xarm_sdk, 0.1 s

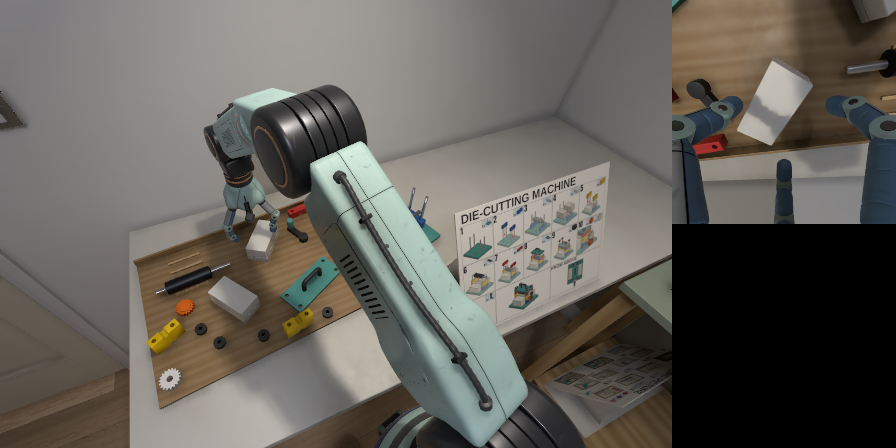R 603 -27 96, -1 0 -100, 76 65 0, 89, tips 0 -52 146, 45 26 146, -45 26 146. Base. Head -39 48. Camera 34 160 722, 52 -42 -74, -63 -78 0
arm.set_servo_cartesian([603.3, -27.2, 96.2, -179.9, -0.4, 130.9])
arm.set_gripper_position(531)
arm.move_thumb(0.0, -52.2, 146.5)
arm.move_index(45.4, 26.2, 146.4)
arm.move_middle(-45.3, 26.5, 146.3)
base.move(0.0, 0.0, 0.0)
head.move(-39.0, 48.0)

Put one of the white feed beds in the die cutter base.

arm.set_servo_cartesian([604.4, -30.7, 89.2, -179.9, -0.4, 130.9])
arm.set_gripper_position(534)
arm.move_thumb(0.0, -52.4, 146.5)
arm.move_index(45.8, 26.3, 146.4)
arm.move_middle(-45.7, 26.7, 146.1)
base.move(-0.2, 0.0, 0.0)
head.move(-38.8, 48.0)
